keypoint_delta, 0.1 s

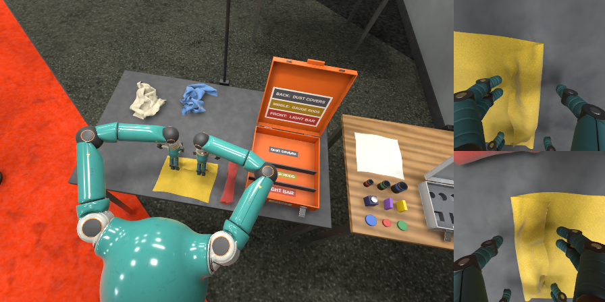R -65 1088 489, 0 100 -1, -18 -1 -98, 87, tips 0 -52 146, 12 52 147, -12 52 146. L -196 1089 516, 1 100 0, 17 0 99, 88, tips 0 53 146, 12 -52 146, -12 -52 147. Base. Camera 1124, 4 89 46, 100 -5 0

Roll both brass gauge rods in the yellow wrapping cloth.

R499490490500500505499500496t500500500i500500500m500500500 L497490491498500494500500503t500500500i500500501m500500501 B500500500
